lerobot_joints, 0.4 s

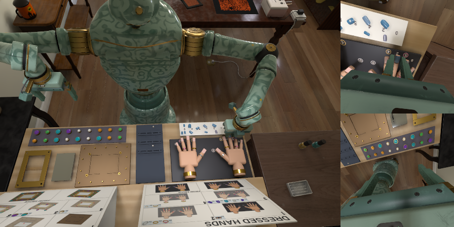R joints 141 70 -94 129 -110 134 -167, 367 -294 1045, 0 0 -100, 0 -100 0, 110. L joints 124 78 -117 110 121 -97 61, 458 418 846, 0 0 -100, 0 100 0, 18. Torso joints 205. Base. Camera 784 75 1682, -47 7 -88, 5 100 5
{"right_j1.pos": 141.4, "right_j2.pos": 70.0, "right_j3.pos": -93.6, "right_j4.pos": 128.5, "right_j5.pos": -109.7, "right_j6.pos": 134.1, "right_j7.pos": -167.3, "right_grip.pos": 100, "left_j1.pos": 124.0, "left_j2.pos": 77.9, "left_j3.pos": -117.2, "left_j4.pos": 110.1, "left_j5.pos": 120.6, "left_j6.pos": -97.1, "left_j7.pos": 60.7, "left_grip.pos": 16, "t1.pos": 204.8, "forward.pos": 0.0, "left.pos": 0.0, "turn_left.pos": 0.0}

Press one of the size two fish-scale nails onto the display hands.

{"right_j1.pos": 141.4, "right_j2.pos": 70.0, "right_j3.pos": -93.6, "right_j4.pos": 128.5, "right_j5.pos": -109.7, "right_j6.pos": 134.1, "right_j7.pos": -167.3, "right_grip.pos": 100, "left_j1.pos": 124.4, "left_j2.pos": 78.0, "left_j3.pos": -117.0, "left_j4.pos": 110.2, "left_j5.pos": 121.2, "left_j6.pos": -97.8, "left_j7.pos": 61.0, "left_grip.pos": 16, "t1.pos": 204.8, "forward.pos": 0.0, "left.pos": -0.1, "turn_left.pos": 0.0}
